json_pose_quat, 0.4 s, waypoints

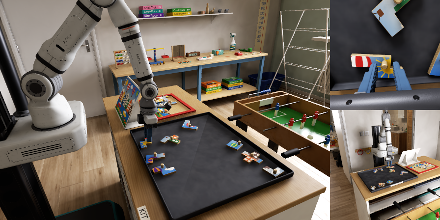R 419 -94 39, -11 0 -99, -1 -100 0, 28. Base. Camera 235 -860 536, 30 85 -42, 93 -36 -5
{"arm": {"position": [0.419, -0.094, 0.039], "rotation": [0.001, -0.999, 0.003, 0.053], "gripper": 0.028}, "base": [0.000, 0.000, 0.000]}

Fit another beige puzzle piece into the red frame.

{"arm": {"position": [0.420, -0.094, 0.031]}}
